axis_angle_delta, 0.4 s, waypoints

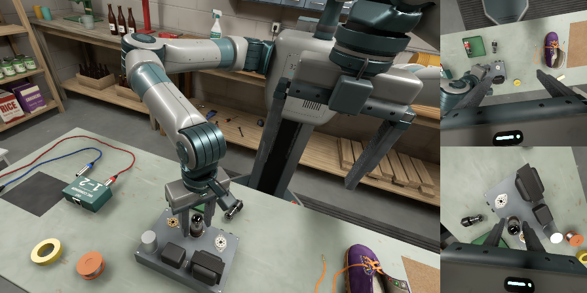R 664 -171 81, 0 0 -100, 77 -64 0, 50. L 636 8 344, 0 0 -100, 0 100 0, 128. Camera 933 -58 575, -75 -22 -63, -35 93 10

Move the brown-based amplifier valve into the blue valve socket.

right position: -0.4 -0.7 8.6
left position: 0.0 0.0 0.0; rotation: -0.45 -0.89 -0.09 0.1
